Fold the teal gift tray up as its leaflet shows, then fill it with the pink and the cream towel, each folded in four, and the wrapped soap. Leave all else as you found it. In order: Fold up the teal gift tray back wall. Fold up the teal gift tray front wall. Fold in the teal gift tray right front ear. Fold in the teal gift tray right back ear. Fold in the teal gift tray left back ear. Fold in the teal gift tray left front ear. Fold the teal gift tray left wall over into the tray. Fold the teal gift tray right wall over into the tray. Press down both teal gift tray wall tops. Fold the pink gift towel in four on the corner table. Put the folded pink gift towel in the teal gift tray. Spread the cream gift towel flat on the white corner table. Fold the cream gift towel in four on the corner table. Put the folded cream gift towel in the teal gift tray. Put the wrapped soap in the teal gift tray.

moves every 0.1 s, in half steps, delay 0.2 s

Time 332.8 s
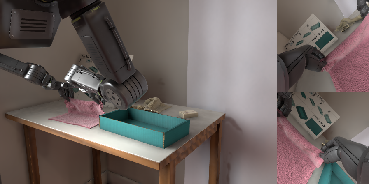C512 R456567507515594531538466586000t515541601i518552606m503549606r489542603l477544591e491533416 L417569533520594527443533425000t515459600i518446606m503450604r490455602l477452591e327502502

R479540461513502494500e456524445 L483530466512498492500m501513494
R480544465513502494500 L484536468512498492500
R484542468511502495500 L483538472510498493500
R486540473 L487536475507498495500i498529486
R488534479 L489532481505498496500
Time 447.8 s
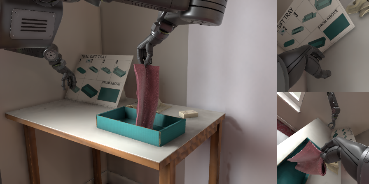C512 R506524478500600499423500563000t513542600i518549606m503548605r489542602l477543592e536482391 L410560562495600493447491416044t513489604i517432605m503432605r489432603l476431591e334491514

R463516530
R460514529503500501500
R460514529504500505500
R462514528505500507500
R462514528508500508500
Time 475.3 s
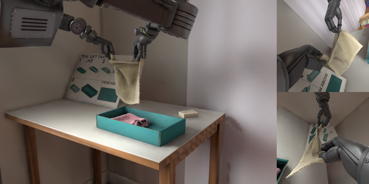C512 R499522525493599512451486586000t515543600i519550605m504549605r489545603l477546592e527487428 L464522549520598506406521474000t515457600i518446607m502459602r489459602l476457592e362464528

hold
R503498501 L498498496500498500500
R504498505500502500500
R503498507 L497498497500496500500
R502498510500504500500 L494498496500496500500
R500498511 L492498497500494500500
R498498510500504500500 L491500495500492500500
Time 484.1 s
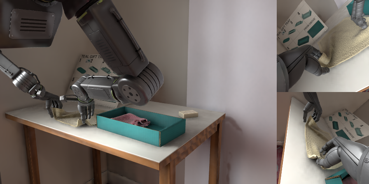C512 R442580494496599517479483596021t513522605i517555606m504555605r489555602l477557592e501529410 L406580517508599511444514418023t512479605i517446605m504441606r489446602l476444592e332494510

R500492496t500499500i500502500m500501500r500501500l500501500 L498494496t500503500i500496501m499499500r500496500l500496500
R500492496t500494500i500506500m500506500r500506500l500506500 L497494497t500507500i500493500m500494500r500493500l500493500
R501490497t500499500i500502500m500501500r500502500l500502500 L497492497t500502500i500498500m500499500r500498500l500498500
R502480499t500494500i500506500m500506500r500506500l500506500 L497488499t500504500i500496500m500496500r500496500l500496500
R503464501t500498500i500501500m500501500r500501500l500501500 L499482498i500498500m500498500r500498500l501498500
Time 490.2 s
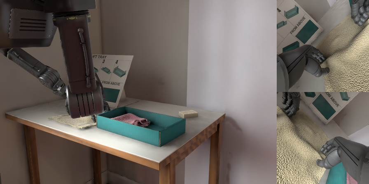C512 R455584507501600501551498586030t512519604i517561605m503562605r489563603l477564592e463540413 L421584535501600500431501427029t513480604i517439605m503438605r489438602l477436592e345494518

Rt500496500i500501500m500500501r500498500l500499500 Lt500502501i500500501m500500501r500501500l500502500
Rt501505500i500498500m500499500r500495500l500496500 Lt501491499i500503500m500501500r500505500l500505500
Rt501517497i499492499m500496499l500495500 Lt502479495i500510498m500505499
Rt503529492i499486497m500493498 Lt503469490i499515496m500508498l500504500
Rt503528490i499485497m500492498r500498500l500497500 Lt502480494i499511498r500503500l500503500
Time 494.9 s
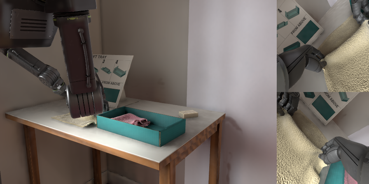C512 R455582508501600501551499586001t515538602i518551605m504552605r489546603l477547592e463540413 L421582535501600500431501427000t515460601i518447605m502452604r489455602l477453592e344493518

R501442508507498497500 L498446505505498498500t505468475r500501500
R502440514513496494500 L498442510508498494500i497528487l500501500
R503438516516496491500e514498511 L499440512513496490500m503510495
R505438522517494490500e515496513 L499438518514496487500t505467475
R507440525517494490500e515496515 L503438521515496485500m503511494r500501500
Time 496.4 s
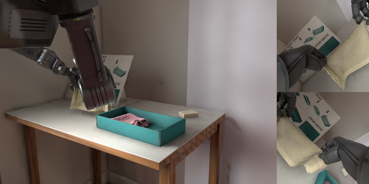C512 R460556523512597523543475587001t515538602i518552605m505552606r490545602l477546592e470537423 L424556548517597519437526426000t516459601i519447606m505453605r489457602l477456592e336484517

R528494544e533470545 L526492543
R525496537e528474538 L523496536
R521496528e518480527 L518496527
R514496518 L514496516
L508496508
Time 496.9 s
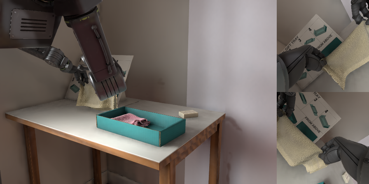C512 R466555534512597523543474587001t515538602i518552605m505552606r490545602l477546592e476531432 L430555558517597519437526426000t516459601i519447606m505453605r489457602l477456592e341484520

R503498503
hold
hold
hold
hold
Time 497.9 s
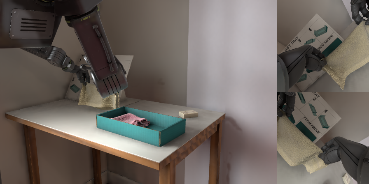C512 R468555536512597523543474587001t515538602i518552605m505552606r490545602l477546592e477530434 L431555560517597520437526426000t516459601i519447606m505453605r489457602l477456592e343483521

hold
Re516492506
R499498498e549474516
Re579452531
Re594430539
Re595416546
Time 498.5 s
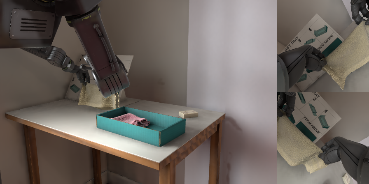C512 R468555536512597523543474587001t515538602i518552605m505552606r490545602l477546592e480529435 L431555560517597519437526426000t516459601i519447606m505453605r489457602l477456592e343484521

Re585404550
Re572396553
Re558388557
Re543384558
Re527380560
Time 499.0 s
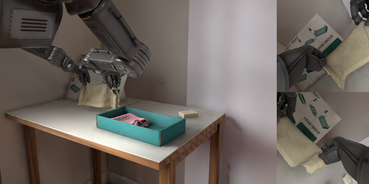C512 R467555536512596524543474586001t515538602i518552605m505552606r490545602l477546592e497513443 L431555560517597520437526426000t516459601i519447606m505453605r489457602l477456592e343483521

Re511378559
R503496492e500394550 L498498495
R501496487496500502500e497430532 L495498489498498501500
R494496476495498502500e503462512 L490498478497498503500
R486496464493498503500e510484498 L485496465493496505500
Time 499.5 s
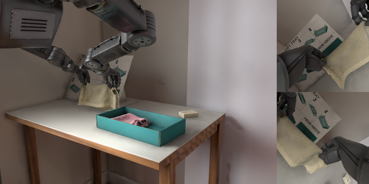C512 R467555536512596524543474586001t515538602i518552605m505552606r490545602l477546592e502490455 L431555560517597520437526426000t516459601i519447606m505453605r489457602l477456592e343483521

R480496454491496504500e513490494 L480496454492496508500
R475496448489496505500 L476494447491496509500
R473496444487494506500 L472496442489496509500e483482497
R470498443487494506500t505535473 L471496440487494510500
R470498441487494506500 L471498440487494510500
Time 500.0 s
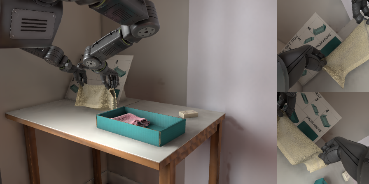C512 R465554531510598520542478588001t515538602i518552605m505552606r490545602l477546592e504485455 L428555555514598517438522424000t516459601i519447606m505453605r489457602l477456592e340482520

R470498441487494506500e509490496 L471498440487494510500
R471500440487494506500e506486499 L470500441489496509500t504467474
R470500441489494505500i498473486e506486499 L470500441489496509500
R470502443489494505500e503490501 L470502443489496509500
R471502445489494505500 L471504445489496509500m499513493
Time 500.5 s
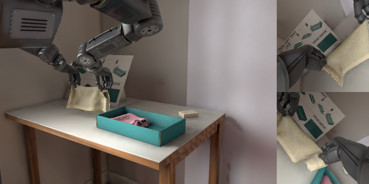C512 R458554518505599511539488591001t515538602i518552605m505552606r490544602l477546592e506484454 L422554542507599508440511421000t516459601i519447606m505453605r489457602l477456592e336480518

R476504451489494505500 L476504451490496507500
R481504462 L481502462492498506500i497530485
R489502474 L489500474i497531485r500501500
R494500485
R497498493498500501500 L499500492498500501500l500501500
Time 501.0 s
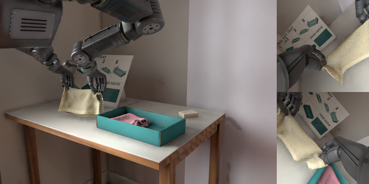C512 R453555509502600505536495593001t516538602i518552605m505552606r490544602l477546592e507483454 L416555533502600502442503419000t515459601i518447606m501455604r489457602l477456592e333479517

hold
R501498497
hold
hold
hold
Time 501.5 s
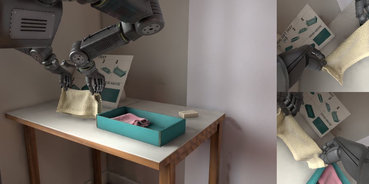C512 R452555507501600503535497594001t516538602i518552605m505552606r490544602l477546592e507483453 L415555531500600500442500419000t515459601i519447606m501455604r489458602l477457592e333479516

R501502497 L501500497
R500504500 L502502499
R502508499 L502506499
R503512501 L503510501
R504514505 L504514505
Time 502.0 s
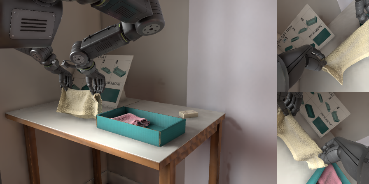C512 R452555507501600503535497593001t516538602i518552605m505552606r490544602l477546592e507483453 L415555531500600500442500419000t515459601i519447606m501455604r489458602l477457592e333479516

R508514508 L506514508
R512514517 L511514515
R517514523 L515512520
R518512527498500501500 L518512525499500503500
R519510529496500502500 L518510527497500503500
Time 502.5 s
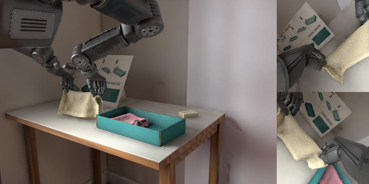C512 R453558508501600503535497593001t516538602i518552605m505552606r490544602l477546592e507485453 L416558532500600500442500419000t515459601i519447606m501455604r489458602l477457592e334481517

R521510528491500504500e494492507 L519510529493500505500
R518508527489500505500 L519508529492502506500
R518508527486500504500 L519508529490502507500
R518506525485500506500 L521508528489502509500
R518506525485500506500 L521508528489502509500
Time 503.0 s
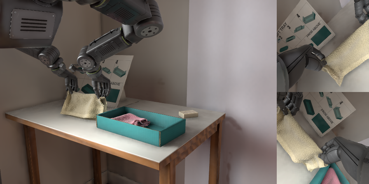C512 R457561514500600499535501594001t516538602i518552605m505551606r490544602l477546592e506485454 L420561538498600497442496419000t515459601i519447606m501455604r489458602l477457592e339481519

R518508525485500506500 L520508526489502509500t505466473e541488519
R518510525487500506500r500499500 L518510527489502509500
R518512525485500505500 L518512525488500508500
R517514523485500506500 L518514525489502509500
R517514523485500506500 L518516525489502509500
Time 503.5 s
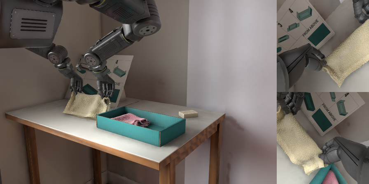C512 R460563519496599489535512593001t516538602i518551605m505551606r490544602l477546592e505484455 L423563544492599489441486420000t515459601i519447606m501455604r489458602l477457592e347480523

R517516523487500506500 L518518525489502509500
R517518523487500506500i498473487 L519520524489502509500
R517522523487500506500e472510515 L517522523489502509500
R516522521487500506500 L516522521491502509500
R514524522487500506500t505537472m499485493 L515524520491502509500
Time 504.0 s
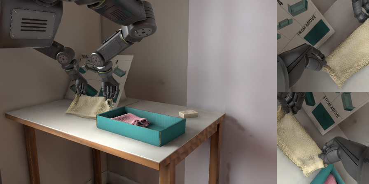C512 R463566524492597479534523591001t516537602i518551605m505551606r490544602l477546592e501486457 L427567549486597481441476423000t515459601i519447606m501455604r489458602l477457592e355480525

R515526520486500504500l499499500 L515526520490502507500
R513528520487500506500 L515528520490502507500
R513530520489500505500i498473486 L514528518490502507500
R513530518491500504500m501485493e450540507 L513528514
R511530515e452542506 L512528512495500504500
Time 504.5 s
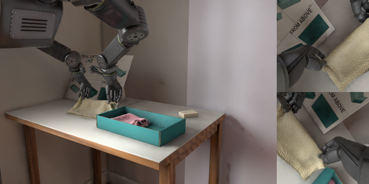C512 R466571529488595469533533588001t515537602i518550606m503550605r490544602l477545592e495489460 L430572553480594474442467426000t515459601i519447606m501455604r489458602l477457592e364483526

R509530509496500502500e455540502 L509526511m503511495
R509528505e461534502 L506524508
R506524504e463526501 L505520507
R505518502e470522502 L503516503i497531484
R503512501e474518501 L503512501l500501500
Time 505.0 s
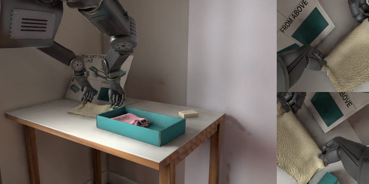C512 R468577532486593465533538587001t516537603i518550606m505550605r490544602l476545592e486496461 L432578556477593470442463427000t516459602i519447606m501456604r489458602l477457592e371487525

R504508498e483514501 L502508499
Re487510501
hold
hold
hold
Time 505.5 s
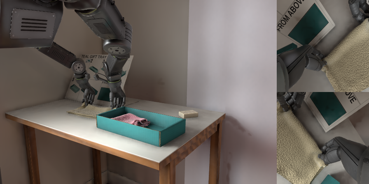C512 R469581533486593465533538587001t516537603i518550606m505550605r490544602l476545592e482499460 L432581557477593471442463427000t515459602i519447606m501456604r489459602l477458592e373489525

hold
hold
R500496496
hold
hold
R499496494
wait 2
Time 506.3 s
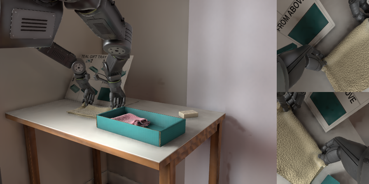C512 R469581533487593465533537587001t516537603i518550606m505550605r490544602l476545592e483499460 L432581557477593471442463427000t515459602i519447606m501456604r489459602l477458592e373489525

hold
R501496497504500498500t504537473 L501496497504500498500t505466473m503510494
R501494497507498497500t502529482i498479491m499489495r499501500l500502500 L501494497507500495500t503474483i498526489m503508496r500499500l500498500
R502494499509498496500t499509496i499491497m498496498r499505501l500505500e515506489 L502492499508500494500t499495497i499512496m502500499r499493501l500494500
R502492499511498495500t497494501i499499499m499500499r500507500l500506500 L502492499510500493500t498509503i499506499m502497501r500493501l500495500
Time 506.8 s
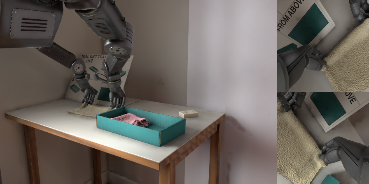C512 R469580533487593466533537587001t516537603i518550606m505550606r490544602l477545592e483499460 L432581557478593471442464427000t515459602i518447606m501456604r489459602l477458592e372489525

R501492497512498497500t497487501i499504499m499504499r500509500l500507500 L504492498510502493500t497517503i499499499m501490501r500490500l500490500e492492501
R503492497512498497500t497491502i499500500m500501500r500503500l500504500e518512486 L502492499509500491500t496514503i499505498m501494501r501497499l500495500e491492504
R501492497512498497500t497489501i500505500m500505500r500506500l500507500 L502492499509500491500t496516501i499498498m502490500r500494499l500492500
R501494497512498497500t499496500i500503500m500503500r500504500l500505500 L499492498509500491500t499504500i500499500m501498500r500498500l500497500
R501494497514498496500t500494500i500507500m500507500r500508500l500508500 L501492497510500493500t500505500i500493501m500494500r500493500l500493500
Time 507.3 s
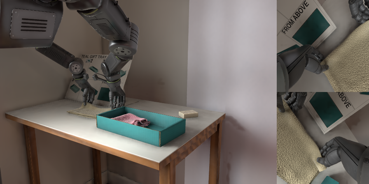C512 R469579534490595472532530590014t513526604i517553605m503553605r489552602l477553592e488500458 L433580558482596477440471425011t513472604i518448606m503448605r489449602l477448592e370488525

R502492499513498494500t501500500i500502500m500502500r500502500l500502500 L502492499510500493500t501500500i500496501m499498500r500496500l500496500
R504492498511498495500t501495500i500506500m500506500r500506500l500506500 L502494499510500493500t500506500i500492500m499493500r500492500l500492500
R502492499512498497500t500499500i500502500m500502500r500502500l500502500 L502494499509500491500t500501500i500498500m500499500r500498500l500498500
R502494499512498497500t500493500i500507500m500507500r500507500l500507500 L502494499509500491500t500506500i500494500m500495500r500494500l500495500
R502494499512498497500 L502492499509500491500t500506500i500494500m500494500r500494500l500494500
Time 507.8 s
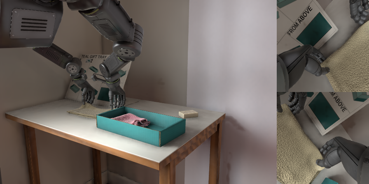C512 R470578534494598481532521593028t513519605i517560605m503560605r489560602l477562592e491501456 L433578559487598484439479423028t512481605i517441606m503440605r489440602l477438592e367487525

R501492497509498496500 L499492498508500494500
R500490496505496498500t500499500i500501500m500501500r500501500l500500499 Lt500501500i500500499m500499500r501500500l500500499
R499482494505494498500t500498500i500501500m500501500r500501500l500501500 L498490496t500501500i500499500m500499500r500499500l500499500
R497474493504490500500t500498500i500502500m500502500r500502500l500502500 L498488496t500501500
R496466491506484499500t500498500 L498482496t500502500i500498500l500498500
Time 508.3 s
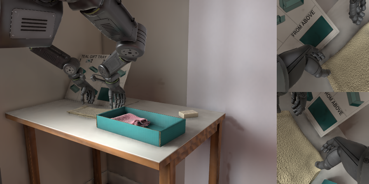C512 R470577535496599487531514594039t512514605i517565605m503565605r489566602l477567592e494501454 L433578559492599489438486422038t512486605i518436605m503435605r490435602l477434592e364488525

R493460490506480499500t500498500i500502500m500502500r500502500l500502500 L497478497m500499500r500498500
R495460489508474499500t500498500i500502500m500502500r500502500 L494474496i500499500r500499500
R492464488508472499500t500498500l500502500 L493472494t500501500i500499500m500499500r500499500l500499500
R494474485508468499500e530482489 L493470494i500499500
R494484485506466499500i500501500e526486489 L491472495i500499500m500499500r500499500
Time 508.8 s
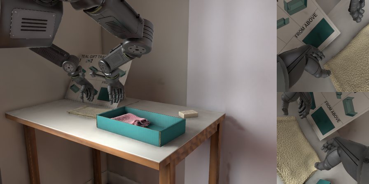C512 R469571534498599490521510597044t512511605i518568605m503568605r489568602l477570592e500499452 L433575559492599489438486422041t512488605i518434605m503434605r489433602l477432592e362486525

R494490485505466502500e521486493 L489474496
R494494485505466502500t500499500m500501500r500501500 L489476496
R494494485505466502500 L488478497500498500500
R494494485504466500500 L486478498502496499500
R494496487503466501500 L486480498502494499500
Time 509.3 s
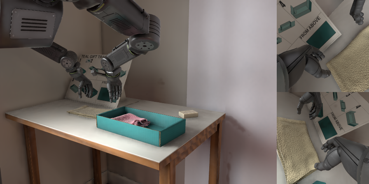C512 R468568531500600495496505600047t512510605i518569605m503569605r489570602l477572592e505496450 L431569558492599489438487422043t512488605i518433605m503432605r489432602l476431592e359483525

R492496488503466501500t500499500i500501500r500501500l500501500 L484480498502494499500
R494496487503466501500 L481482497502494499500
R494496487504466500500m500501500 L479482498
R494496487504466500500 L478482499502496499500e482484499
R494496487503466503500 L478482501502494499500
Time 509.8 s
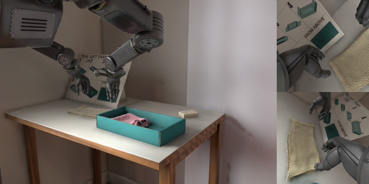C512 R466567529501600497473503596049t512509605i518570605m503570605r489571602l477573592e508494449 L428565559493599490441488420043t512488605i518433605m503432605r489432602l476431592e354481525

R494498487503464503500 L477484502
R494500487503464501500e502488504 L475484502502494499500
R494502487503466501500 L472484501
R494504487500466500500 L470484502502494499500
R496508486500466500500 L470486502502494499500
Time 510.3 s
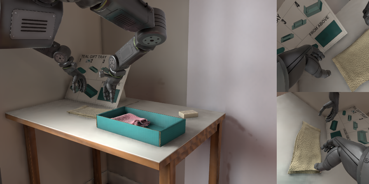C512 R465567527500600500450500587049t512508605i518570605m503570605r489571602l477573592e510492448 L423562559494599491444489418043t512488605i518433605m503432605r489432602l476431592e350479524

R496510486500464500500 L469488503502494499500
R497512488501466502500 L469490503502496499500
R497514488501466502500 L468490506502496499500
R497516488500468500500 L469492505502496499500
R500516489500470500500 L471494504502496499500
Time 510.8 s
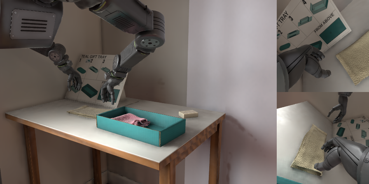C512 R464569526500600500433500574049t512508605i518570605m503570605r489571602l477573592e509494448 L417560560495600492447490416043t512488605i518433605m503432605r489432602l476431592e344477522

R500514491502476499500 L477494502502496499500
R500510491500480500500 L480496500
R499506494500486500500 L485496500
R499504494 L491498500500498500500
hold
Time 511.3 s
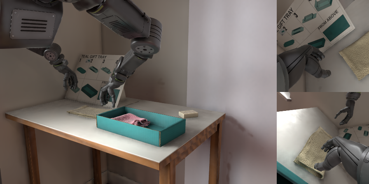C512 R464572524500600500419500559049t512508605i518570605m503570605r489571602l477573592e506499448 L412559562496600493449492414043t512488605i518433605m503432605r489432602l476431592e340476521

R501500497502498499500
hold
hold
hold
hold
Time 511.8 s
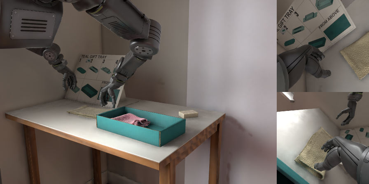C512 R464573524500600500418500557049t512508605i518570605m503570605r489571602l477573592e505499448 L411559562496600493450491414043t512488605i518433605m503432605r489432602l476431592e339476520

hold
hold
R499498498
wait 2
R499502498
R499504498
R497510499
R496516500
R496520502
R496522502
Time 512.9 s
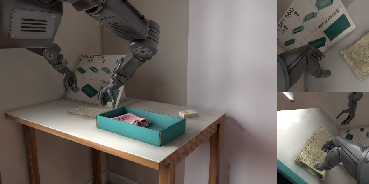C512 R464574524500600500418500557049t512508605i518570605m503570605r489571602l477573592e504500448 L411559562496600493450491414043t512488605i518433605m503432605r489432602l476431592e339476520

R496522500
R497522499
R499522498
R499522498
R499522498
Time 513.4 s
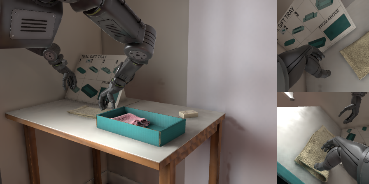C512 R463578525500600500418500557049t512508605i518570605m503570605r489571602l477573592e501503449 L411559562496600493450491414043t512488605i518433605m503432605r489432602l476431592e339476520

R502520499
R501518497
R501512497
hold
R501504497
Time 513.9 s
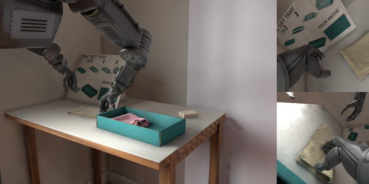C512 R463583525500600500418500557049t512508605i518570605m503571605r489571602l477573592e498506449 L411559562496600493450491414043t512488605i518433605m503432605r489432602l476431592e339476520

hold
Rt500501500i500499500m500498501r500499500l500498500
Rt501510499i500495500m500498500r500494500l500494500
Rt501520497i500490499m500495499
Rt502526495i500486498m500493499r500495500l500496500
Rt501515497i500489499m500493500r500494500l500495500
